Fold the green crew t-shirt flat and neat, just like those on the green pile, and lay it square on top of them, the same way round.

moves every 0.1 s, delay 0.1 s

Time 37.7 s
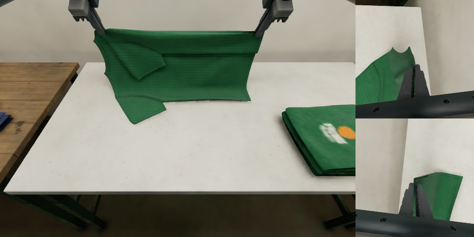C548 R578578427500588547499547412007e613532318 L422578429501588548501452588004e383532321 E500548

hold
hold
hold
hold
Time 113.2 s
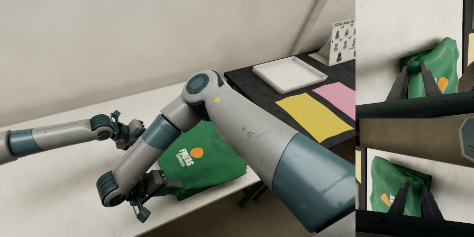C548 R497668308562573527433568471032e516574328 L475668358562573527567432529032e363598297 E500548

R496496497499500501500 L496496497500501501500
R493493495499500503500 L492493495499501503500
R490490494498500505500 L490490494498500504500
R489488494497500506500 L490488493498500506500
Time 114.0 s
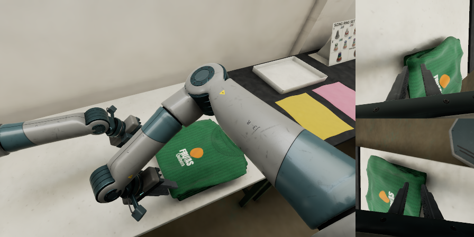C548 R491662305554581523426558468032e519569330 L469662356554581523574441532032e361591298 E500548

R494481496495500512500 L494481495495500513500
R497481497495500512500 L497480497495500513500
R499480498495500511500 L499480498495500512500
R500480499495500511500 L500480499495500511500
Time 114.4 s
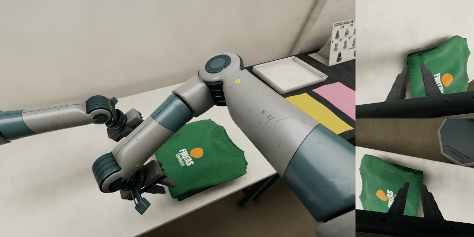C548 R489656304542589518418546465032e527564333 L467656355542589519581454535032e364585304 E500548

R502480499495500511500 L501480499495500511500
R503480500496500510500 L503480500495500511500
R505480501496500510500 L505479500495501510500
R506481501496500509500 L507480501496500510500
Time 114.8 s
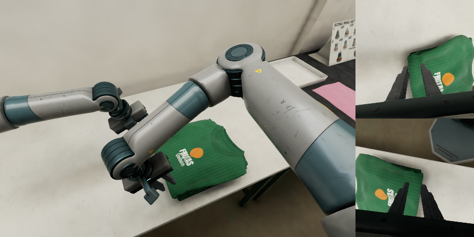C548 R490650304531594514414534462032e538560336 L468650355532594513586466537032e370580311 E500548

R507482502496500509500 L507481501496500509500
R507485502497500507500 L507485501497500507500
R506489501498500505500 L506488501498500505500
R504493500
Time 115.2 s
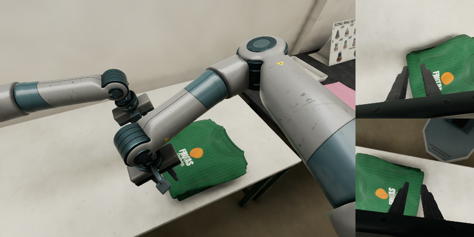C548 R491645305523597510411525461032e547557337 L469645356524597510589474538032e375575316 E500548

R502496499499500501500 L502496500
hold
hold
hold
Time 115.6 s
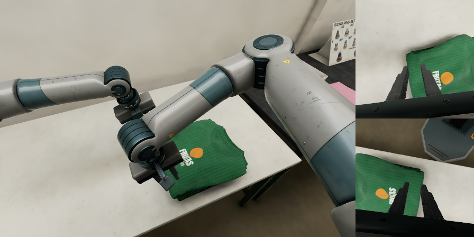C548 R492644305522597509411524461032e549557338 L470645356523597510589475538032e376575317 E500548

hold
R502500499500500500516 L501499499500500500516
R503500499500498500500 L503499500
R505500500499495500500 L504499501500500501500
R509500501498491500500 L507499503
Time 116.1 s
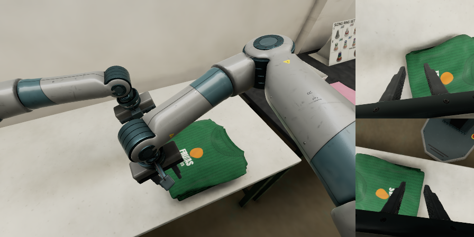C548 R492644305522597509411524460048e549557338 L470645356523597509589475538048e377575318 E500548

R512501502498487500500 L510500505500500502500
R515501503497483500500 L513500507
R517501503496480500500 L515501508499500502500
R518501504496478500500 L515501509499500502500
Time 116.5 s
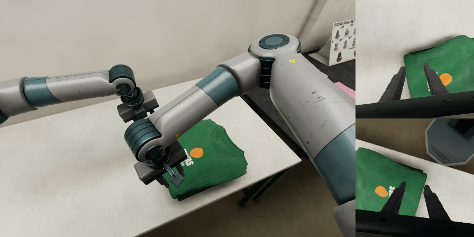C548 R496645306521597510418523447048e555556338 L473645358521597509589477538048e381575321 E500548

R519501504496477500500 L516501509499500502500e521498513
R519502504496477500500 L516501509499500502500e522498513
R519502504496477500500 L517501508e521498512
R519502505496477500500 L516501508500500502500
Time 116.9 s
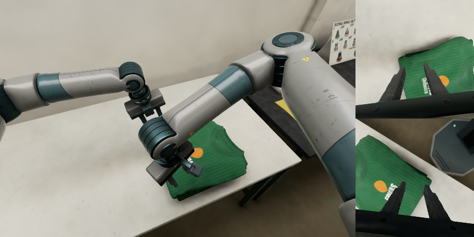C548 R501645308518598510435520427048e562555338 L478645361519598508590480539048e387574324 E500548

R519501505496477500500 L516500509500500502500
R518501505495477500500 L516500509500500502500
R518502505495477500500e527492497 L516501508499500502500
R518502505496477500500e525494496 L516502507499500502500
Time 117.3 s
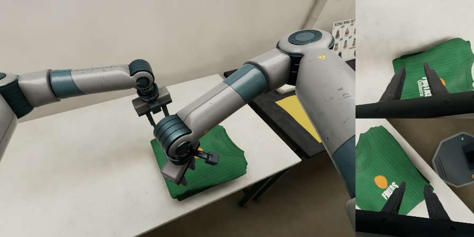C548 R507646310515598509456515411048e571554337 L483646364517598507590482539048e394573328 E500548

R518502505496477500500e526492496 L516502507499500502500
R518502504496477500500 L516502507500500502500
R517502505496477500500 L517501507500500502500
R517502505496477500500 L517501506500500502500
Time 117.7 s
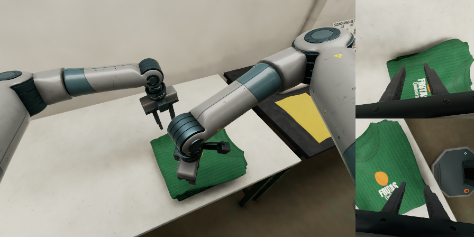C548 R513648312513599508481511402048e578552335 L488647367515599506591484539048e401574330 E500548

R516502506496477500500 L517502506499500502500
R517502505495477500500 L516502505499500502500
R516502505495477500500 L516502505
R516502505496477500500 L516502504500500502500
